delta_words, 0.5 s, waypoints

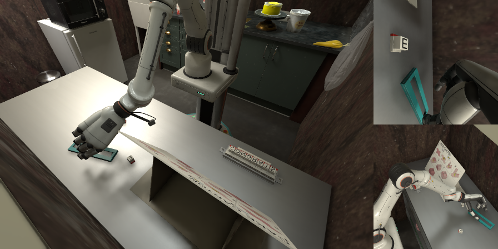R -368 533 405, -75 64 18, -25 -3 -97, 44, tips 21 22 176, 21 111 178, 9 62 105, -14 57 94, -30 55 84. Base. Camera 585, 0 72 69, 100 -1 0

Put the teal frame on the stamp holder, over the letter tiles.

R left 1 down 40 away 7 tipleft 1 open 1t500500500i500501500m500500500r500500500l500500500 B500500500
